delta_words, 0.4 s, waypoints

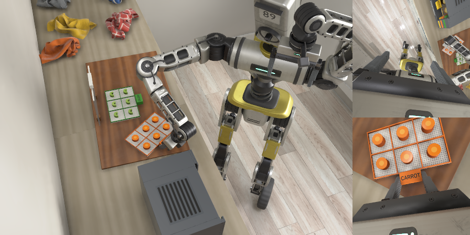R -49 1304 915, -41 85 34, 64 0 77, 51. L 337 766 775, 0 100 0, -93 0 38, 110. Base. Camera 1330, 0 78 63, 100 0 0

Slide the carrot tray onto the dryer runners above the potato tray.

R right 10 up 14 away 2 ccw 3 close 12 B500500500
